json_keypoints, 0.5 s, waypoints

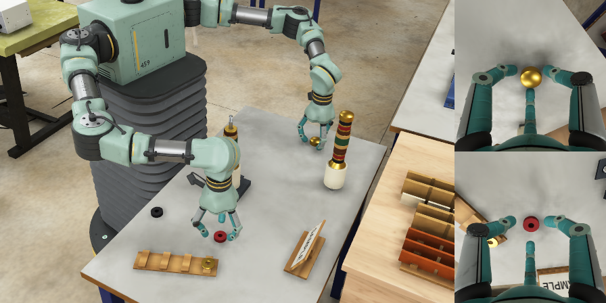R 589 -255 36, -1 0 -100, 50 87 0, 54, tips 0 -35 147, 30 17 146, -31 18 147. L 562 256 16, 0 0 -100, 18 98 0, 50, tips 0 33 146, 29 -17 147, -28 -16 147. Base. Camera 1112 -852 888, -51 61 -61, 76 65 1
{"right": {"points": [589.6, -255.4, 155.9, 570.3, -287.5, 36.0, 607.4, -223.2, 35.7], "thumb": [0.0, -35.2, 146.8], "index": [29.9, 17.3, 146.5], "middle": [-30.7, 18.0, 146.6]}, "left": {"points": [561.5, 255.3, 135.8, 567.7, 289.8, 15.8, 555.4, 221.3, 15.7], "thumb": [0.0, 32.9, 146.3], "index": [28.6, -16.6, 147.1], "middle": [-28.1, -16.1, 146.7]}, "base": [0.0, 0.0, 0.000]}

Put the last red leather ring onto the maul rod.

{"right": {"points": [591.0, -254.2, 150.3, 572.4, -286.4, 30.3, 609.4, -222.1, 30.3], "thumb": [0.0, -34.7, 146.3], "index": [30.1, 18.0, 145.7], "middle": [-31.0, 18.1, 146.7]}, "left": {"points": [561.1, 255.2, 136.1, 567.4, 290.0, 16.1, 554.9, 220.9, 16.0], "thumb": [0.0, 33.0, 146.3], "index": [28.8, -16.7, 147.2], "middle": [-28.6, -16.3, 146.7]}}
